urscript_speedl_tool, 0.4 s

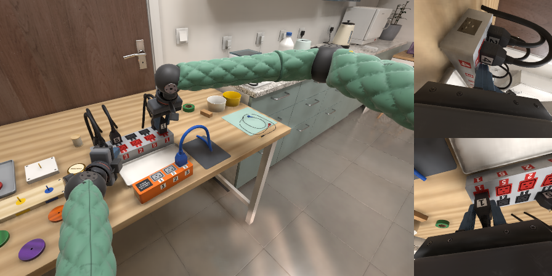R -153 417 664, -24 93 29, -77 0 -64, 33. L -286 450 531, -6 23 97, -1 -97 23, 0. Camera 511, 2 59 81, 100 -4 0

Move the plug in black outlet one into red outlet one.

speedl(in_tool([0.009, 0.001, 0.017, 0.00, 0.00, 0.00]), a=5) # right
rq_move(209) # right
speedl(in_tool([0.000, 0.000, 0.000, 0.00, 0.00, 0.00]), a=5) # left
rq_move(255) # left
